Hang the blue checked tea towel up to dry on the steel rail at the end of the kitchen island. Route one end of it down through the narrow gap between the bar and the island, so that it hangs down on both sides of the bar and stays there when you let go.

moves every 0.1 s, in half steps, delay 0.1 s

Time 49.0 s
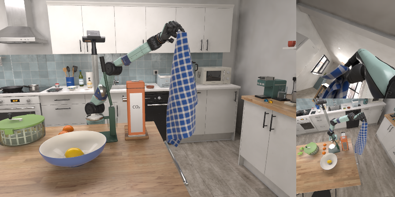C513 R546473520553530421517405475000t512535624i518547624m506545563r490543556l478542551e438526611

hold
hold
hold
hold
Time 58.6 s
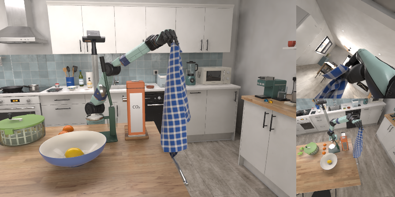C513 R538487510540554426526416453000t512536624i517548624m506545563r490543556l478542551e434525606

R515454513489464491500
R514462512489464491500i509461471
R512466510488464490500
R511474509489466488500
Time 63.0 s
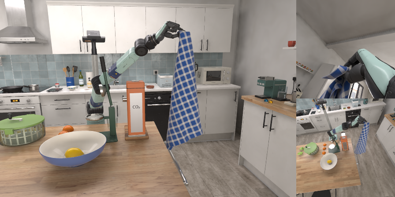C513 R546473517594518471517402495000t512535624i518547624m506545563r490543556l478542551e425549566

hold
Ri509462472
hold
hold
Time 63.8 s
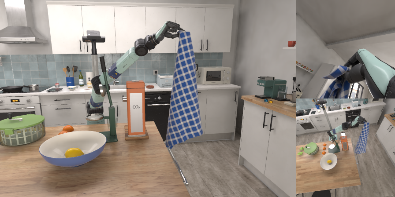C513 R546473517594518471517402495000t512535624i517547624m506545563r490543556l478542551e424549566

hold
hold
hold
hold
hold
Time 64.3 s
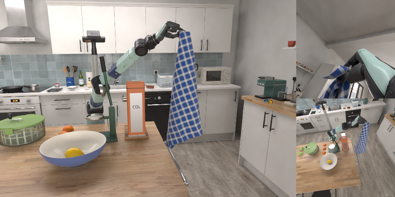C513 R546473517594518471517402495000t512535624i517547624m506545563r490543556l478542551e424549566

hold
hold
hold
R493500499500502503500
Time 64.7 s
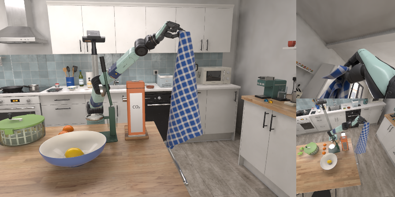C513 R546473517594518471517402495000t512535624i517547624m506545563r490543556l478542551e424549566

R484500497502506507500
R474500497504510514500
R470504496506514515500
R467506493506516518500
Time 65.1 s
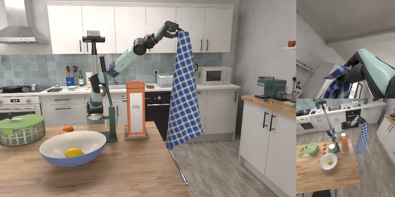C513 R544474517592522468521403493000t512535624i517547624m506545563r490543556l478542551e419543569

R465508492506518518500i509461472e455446541
R467508493506518518500
R471510494506518518500
R472512493506518518500
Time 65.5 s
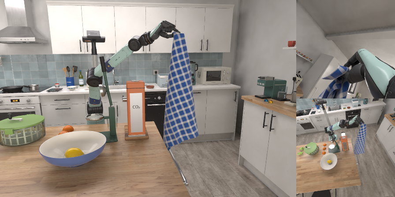C513 R538475515586532461530405487000t512535624i517547624m506545563r490543556l478542551e412534576

R475514495504518517500
R477516494504520517500
R478518495504520517500
R480520493504520517500
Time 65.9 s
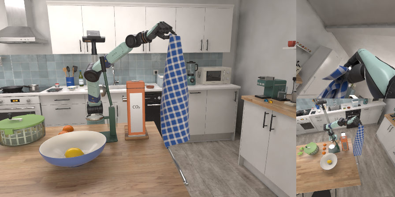C513 R534478514578541453537409481000t512535624i517547624m506545563r490543556l478542551e409528584

R480520493504520517500
R481522495506520515500
R480524493506520515500
R481526492507520514500
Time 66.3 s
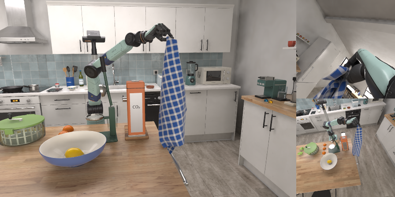C513 R530482513568550446543413474000t512535624i517547624m506545563r490543556l478542551e409523591

R479528491507522514500
R478528489508522512500
R478530489509522511500
R477528486509522511500
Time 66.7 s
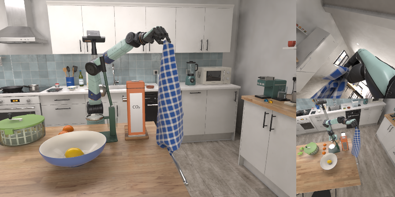C513 R526487511557557441545418465000t512536624i517547624m506545563r490543556l478542551e410520597

R479530488509520511500
R477528486509520511500
R476530485511520509500
R477530484512522507500
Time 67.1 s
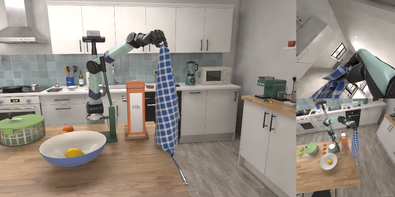C513 R522492508547563438545423456000t511536624i517547624m506545563r490543556l478542551e411519601

R477530484513520506500
R479528485512518505500
R482522487510516503500
R486514491
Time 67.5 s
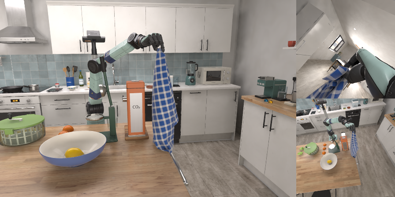C513 R518498506538569438542428445000t511536624i517547624m506545563r490543556l478542551e412519602

hold
R497502500502502501500
Ri509461471
R500500500
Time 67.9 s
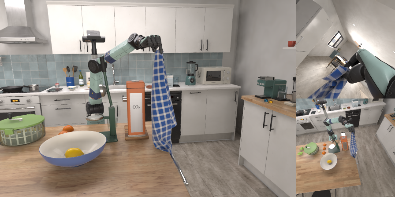C513 R517499505535570438541429442000t511536624i517547624m506545563r490543556l478542551e413519602

hold
hold
R500500500
hold
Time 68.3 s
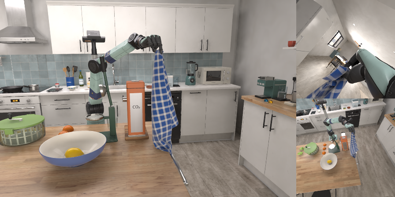C513 R517499505535570438541429442000t511536624i517547624m506545563r490543556l478542551e413519602

hold
hold
R509504502502504501500
R519508503506510502500
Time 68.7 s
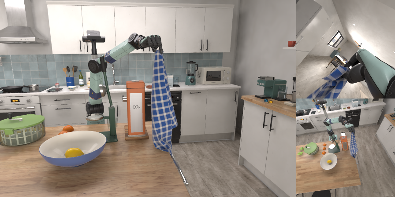C513 R517499505535570438541429442000t511536624i517547624m506545563r490543556l478542551e413519602

R527512505507514504500
R532516506507518504500
R532516506505518504500
R532518506505520504500
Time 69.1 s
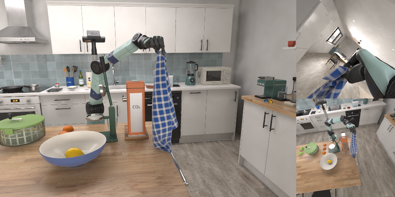C513 R521501505529573439537432437000t511536624i517547624m506545563r490543556l478542551e421522601

R529520506503520505500
R530524507503520505500
R526526506502520504500
R523530506499520504500
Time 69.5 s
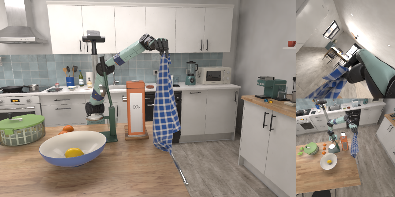C513 R525505506520576438531435431000t511536624i517547624m506545563r490543556l478542551e430526600

R519534505498520506500
R516538506498522506500
R515544504498522506500
R513548506498522506500
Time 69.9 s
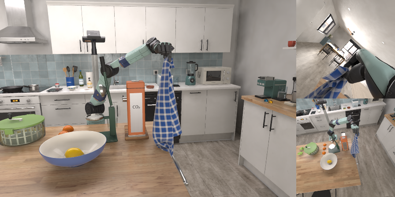C513 R528511507510575435525435428000t511536624i518547624m506545563r490543556l478542551e436528601

R512556507496522507500
R511564509495524509500
R510568513494524508500
R512572517492522509500i509461471
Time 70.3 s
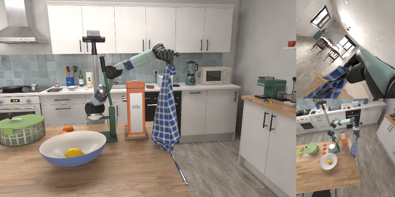C513 R530520508499574433518434427000t511536624i518547624m506545563r490543556l478542551e441530604

R513574522489520509500
R516572524487518510500
R514568524486516507500
R512558523486512507500e517508511
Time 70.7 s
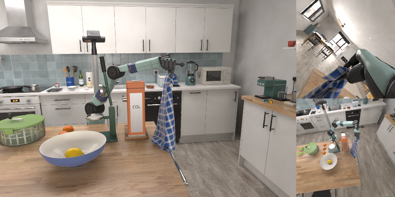C513 R532532512487569429513430430000t511536624i518547624m506545563r490543556l478542551e446532607

R508540515
R505520509495504503500
hold
hold
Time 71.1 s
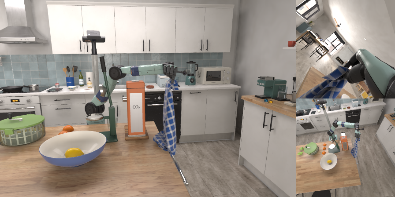C513 R533538514483565426512427433000t511536624i518547624m506545563r490543556l478542551e447533608

hold
hold
hold
hold
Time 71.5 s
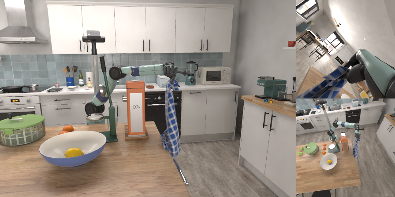C513 R533538514483565426512427433000t511536624i518547624m506545563r490543556l478542551e447533608

hold
hold
hold
hold
